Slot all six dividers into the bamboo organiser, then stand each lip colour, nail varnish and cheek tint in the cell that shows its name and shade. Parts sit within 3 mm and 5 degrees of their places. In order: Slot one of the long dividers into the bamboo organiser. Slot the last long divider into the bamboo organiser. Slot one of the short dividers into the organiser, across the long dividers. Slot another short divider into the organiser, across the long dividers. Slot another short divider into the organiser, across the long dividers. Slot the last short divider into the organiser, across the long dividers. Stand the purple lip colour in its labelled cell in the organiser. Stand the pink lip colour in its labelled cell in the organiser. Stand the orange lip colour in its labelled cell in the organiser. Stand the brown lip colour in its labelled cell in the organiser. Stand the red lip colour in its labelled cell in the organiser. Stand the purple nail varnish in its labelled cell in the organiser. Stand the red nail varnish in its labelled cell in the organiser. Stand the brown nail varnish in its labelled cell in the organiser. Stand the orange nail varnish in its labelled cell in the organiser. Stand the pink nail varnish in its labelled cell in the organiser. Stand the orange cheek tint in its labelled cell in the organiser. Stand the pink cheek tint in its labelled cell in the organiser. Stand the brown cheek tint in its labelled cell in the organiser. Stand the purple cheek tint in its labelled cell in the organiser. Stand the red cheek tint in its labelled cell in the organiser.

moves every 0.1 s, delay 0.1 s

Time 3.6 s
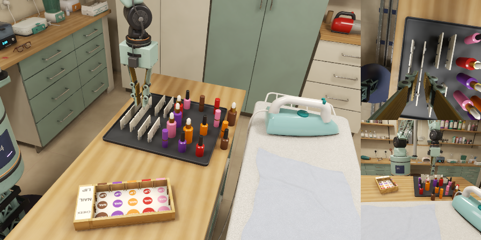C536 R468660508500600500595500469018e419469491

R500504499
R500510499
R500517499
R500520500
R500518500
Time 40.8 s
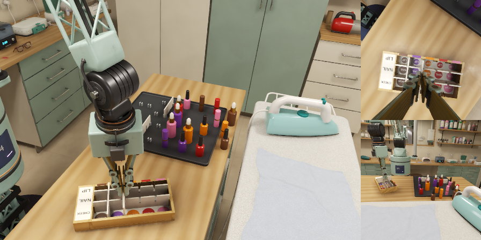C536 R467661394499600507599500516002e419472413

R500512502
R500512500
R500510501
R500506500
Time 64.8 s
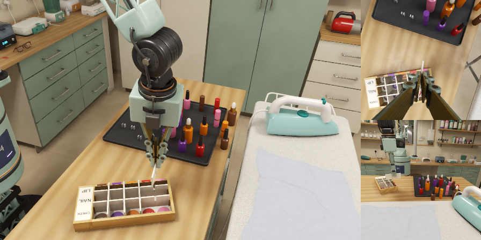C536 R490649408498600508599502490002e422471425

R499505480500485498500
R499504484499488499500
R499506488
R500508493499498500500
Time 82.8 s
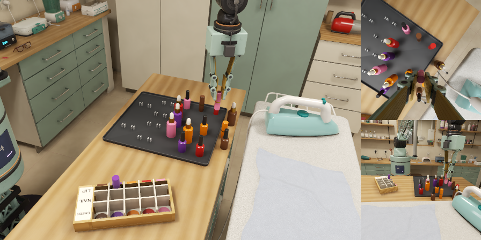C536 R541638491501600500599499515020e443488476

R474484454
R473492452
R473496452
R473499452
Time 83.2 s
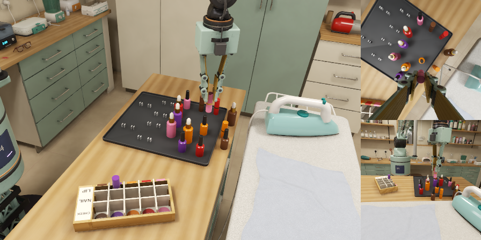C536 R532631475501600501599499515020e434477465

R473501451
R473502451
R473502452
R473502452
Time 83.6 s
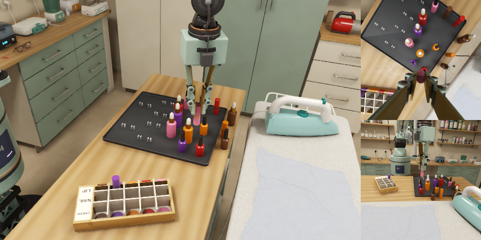C536 R519631452501600501599499515020e427471454

R473502452
R473503452
R472503452
R473503452
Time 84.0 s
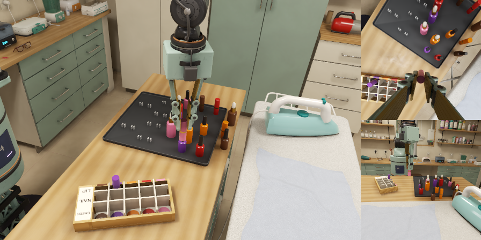C536 R507632432500600501599499515020e421467443

R475504454
R478505461
R483505469
R489507482
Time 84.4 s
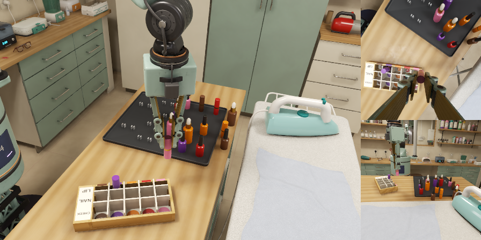C536 R497633415500600501599499515020e416465433

R496507491
R500506498
R500502500
hold
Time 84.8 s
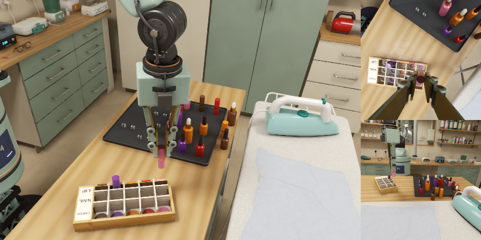C536 R493636408499600500599501515020e416466430

hold
R500505500
R500512500
R501525500
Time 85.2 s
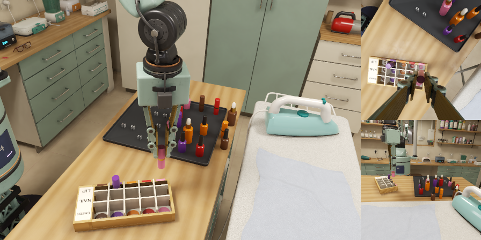C536 R493637408499600500599501515020e417466430

R500533500
R501535500
R500531500
R500527500
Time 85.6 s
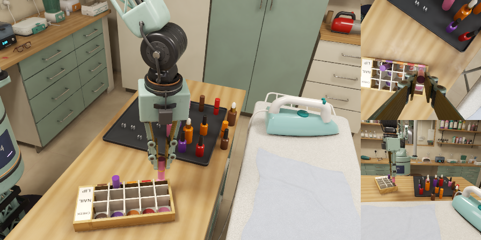C536 R493649408499600500599501515020e424472428

R500525500
R500520500
R499517500
R500510500
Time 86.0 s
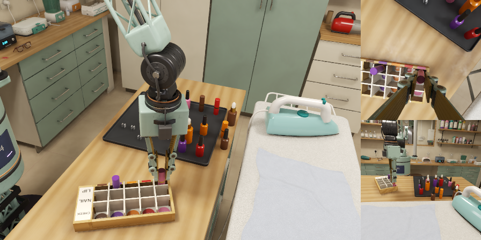C536 R494659408499600500599501515020e430478426

R500504500500500499510
R500500500500500500509
hold
hold
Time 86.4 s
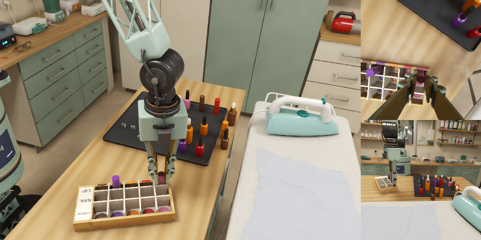C536 R493662408500600500599500515021e432479426

hold
hold
R500494501
R500485501
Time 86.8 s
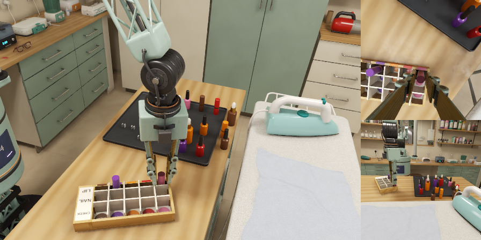C536 R494662408499600500599501515029e432479426

R500472501
R502463503500502500503
R509460513500505500500
R519462523500508500500
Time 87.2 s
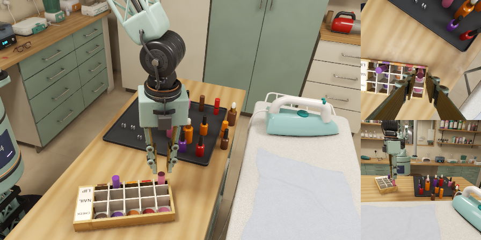C536 R494650409500600500599500513030e425473428

R527471532500510501500
R530481538500511501500
R533490541500513500500
R533494542501514500500
